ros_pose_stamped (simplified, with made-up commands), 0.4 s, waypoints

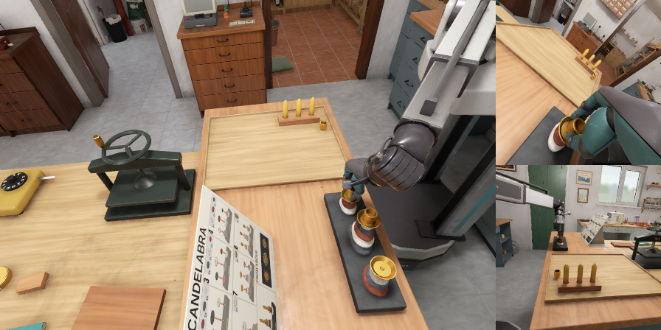R 421 489 919, 0 0 -100, 23 -97 0, 23, tips 16 26 122, 24 62 123, 6 67 123, -8 29 65, -17 31 57. Base. Camera 579 987 1532, 17 -67 -72, -98 -15 -9
pose: {position: {x: 0.4207, y: 0.4888, z: 0.9187}, orientation: {x: -0.993, y: -0.115, z: 0.000, w: 0.000}}
gripper: {position: 0.0231}
thumb: {thumb_x: 0.0160, thumb_y: 0.0264, thumb_z: 0.1219}
index: {index_x: 0.0242, index_y: 0.0621, index_z: 0.1228}
middle: {middle_x: 0.0065, middle_y: 0.0670, middle_z: 0.1229}
ring: {ring_x: -0.0084, ring_y: 0.0288, ring_z: 0.0647}
little: {little_x: -0.0173, little_y: 0.0311, little_z: 0.0565}
base: {forward: 0.0000, left: 0.0000, turn_left: 0.000}

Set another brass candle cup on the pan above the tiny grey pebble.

pose: {position: {x: 0.4198, y: 0.4883, z: 0.9190}, orientation: {x: -0.921, y: -0.389, z: 0.000, w: 0.004}}
gripper: {position: 0.0405}
thumb: {thumb_x: 0.0149, thumb_y: 0.0173, thumb_z: 0.1220}
index: {index_x: 0.0238, index_y: 0.0746, index_z: 0.1230}
middle: {middle_x: 0.0065, middle_y: 0.0745, middle_z: 0.1229}
ring: {ring_x: -0.0082, ring_y: 0.0288, ring_z: 0.0676}
little: {little_x: -0.0172, little_y: 0.0301, little_z: 0.0625}
base: {forward: 0.0001, left: -0.0002, turn_left: 0.000}
